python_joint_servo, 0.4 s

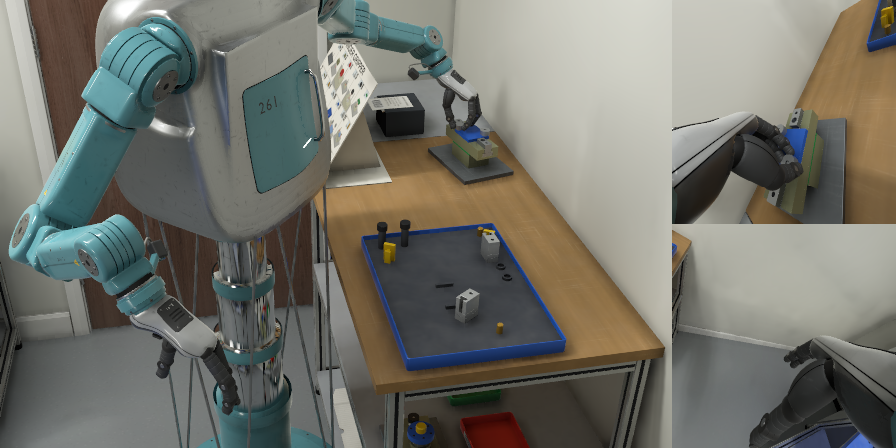R joints -22 29 46 124 53 -83 -15, 287 -483 1093, 0 0 -100, 100 0 0, 96, tips 15 -12 123, 21 106 124, 4 106 125. L joints -30 54 39 40 107 -55 -78, 143 740 956, 0 0 -100, -99 -14 0, 13, tips 22 -34 124, 24 -62 124, 6 -63 124. Torso joints 514. Base. Camera 910 -1150 1888, -44 73 -52, 86 51 -1
right.servo_j([-0.389, 0.505, 0.801, 2.157, 0.922, -1.448, -0.261])
right.gripper.move(0.096)
right.move_thumb(0.015, -0.012, 0.123)
right.move_index(0.021, 0.106, 0.124)
right.move_middle(0.004, 0.106, 0.125)
left.servo_j([-0.516, 0.937, 0.685, 0.697, 1.859, -0.951, -1.366])
left.gripper.move(0.013)
left.move_thumb(0.022, -0.034, 0.124)
left.move_index(0.024, -0.062, 0.124)
left.move_middle(0.006, -0.063, 0.124)
torso.move(0.514)
base.move(0.000, 0.000, 0.000)

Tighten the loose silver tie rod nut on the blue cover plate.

right.servo_j([-0.389, 0.504, 0.801, 2.158, 0.921, -1.448, -0.260])
left.servo_j([-0.657, 0.894, 0.700, 0.903, 1.788, -0.756, -1.019])
left.gripper.move(0.016)
left.move_thumb(0.023, -0.032, 0.124)
left.move_index(0.024, -0.064, 0.125)
left.move_middle(0.005, -0.064, 0.124)
